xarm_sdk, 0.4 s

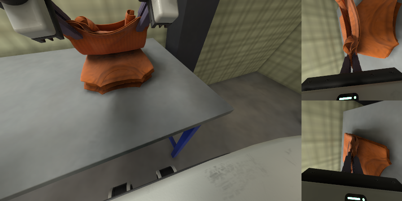R 551 -110 987, 78 17 -60, -61 -2 -79, 6. L 553 89 981, 79 -11 -60, -60 -2 -80, 6. Base. Head -17 49. Camera 145 -23 1075, 63 -20 -75, -30 -96 0
right.set_servo_cartesian([550.7, -109.5, 987.4, -127.1, 5.2, -81.7])
right.set_gripper_position(40)
left.set_servo_cartesian([552.6, 89.1, 981.3, -126.9, -4.8, -94.0])
left.set_gripper_position(42)
base.move(0.0, 0.0, 0.0)
head.move(-17.2, 48.7)

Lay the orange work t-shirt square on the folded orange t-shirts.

right.set_servo_cartesian([535.4, -110.6, 962.1, -123.6, 4.7, -81.4])
right.set_gripper_position(33)
left.set_servo_cartesian([537.2, 88.5, 956.0, -123.3, -4.4, -94.4])
left.set_gripper_position(33)
head.move(-17.1, 48.7)
